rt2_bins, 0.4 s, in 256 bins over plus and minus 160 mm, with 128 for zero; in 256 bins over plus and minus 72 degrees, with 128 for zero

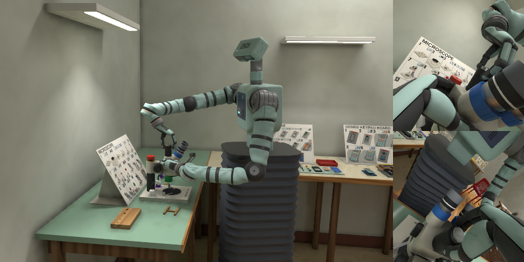R 453 31 258, 0 0 -100, -92 40 0, 30, tips 13 17 105, 20 61 105, 5 58 106. L 436 56 189, -7 -99 -13, -99 9 -13, 72, tips 12 4 105, 19 -83 106, 5 -79 107. Base. Camera 460 1665 631, -9 -98 -17, -100 9 2

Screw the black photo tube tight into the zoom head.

0 128 128 127 128 128 89 218 129 148 123 128 118 126 128 122 125 128 128 128 128 128 128 75 128 128 128 128 128 128 128 128 128 128 128 128
